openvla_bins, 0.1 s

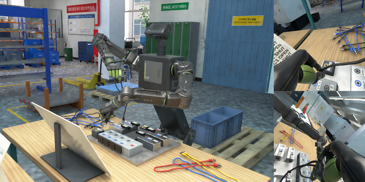R -108 -45 1479, 14 98 -17, 35 -21 -91, 0, tips 18 36 106, 19 53 108, 6 45 63, -10 43 56, -22 41 51. L -167 158 1401, -8 83 55, 99 15 -8, 0, tips 16 -40 125, 17 -52 126, 6 -44 64, -10 -41 57, -21 -41 51. Base. Camera 612, 3 -97 -23

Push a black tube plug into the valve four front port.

124 128 138 128 128 128 0 128 128 128 128 128 128 128 128 128 128 128 128 128 128 128 123 125 143 130 136 127 0 128 128 128 128 128 128 128 128 128 128 128 128 128 128 128 128 128 128
